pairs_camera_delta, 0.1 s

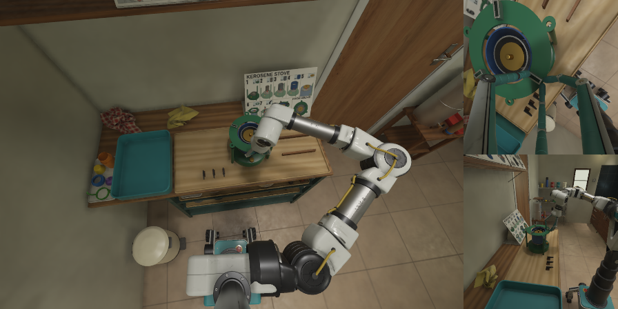R 109 -19 934, -4 18 98, 12 98 -17, 25, tips 0 -33 199, 8 9 195, -8 9 195. Base. Camera 1043, 0 -44 -90

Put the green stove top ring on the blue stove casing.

position x=+0 y=+5 z=+11 rotation rx=+0.9 ry=+0.2 rz=+0.3 grip=-15 thumb thumb_x=+0 thumb_y=+39 thumb_z=-14 index index_x=+1 index_y=-23 index_z=-4 middle middle_x=-2 middle_y=-23 middle_z=-4 | base forward=+0 left=+0 turn_left=+0.0
